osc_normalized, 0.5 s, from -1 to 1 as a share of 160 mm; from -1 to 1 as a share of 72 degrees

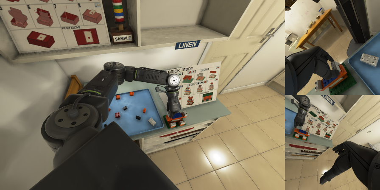R 351 -241 366, 0 0 -100, 92 39 0, 81, tips 13 -10 103, 18 89 104, 3 90 105, -11 90 102, -24 88 86. L 433 134 112, 0 0 -100, 58 81 0, 15, tips 12 -20 104, 13 -57 105, 5 -38 53, -8 -36 48, -18 -35 42. Base. Head 43 49. Camera 110 53 612, 48 45 -75, 68 -73 0

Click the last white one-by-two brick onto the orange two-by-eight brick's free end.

[-0.002, 0.003, 0.001, 0.000, 0.000, 0.000, -1.00, 0.000, 0.000, 0.000, 0.000, 0.000, 0.000, 0.000, 0.000, 0.000, 0.000, 0.000, 0.000, 0.000, 0.000, 0.000, -0.010, -0.009, -0.074, 0.000, 0.001, 0.034, 1.00, 0.000, 0.000, 0.000, 0.000, 0.000, 0.000, 0.000, 0.000, 0.000, 0.000, 0.000, 0.000, 0.000, 0.000, 0.000, 0.000, 0.000, 0.000, 0.000, 0.000]
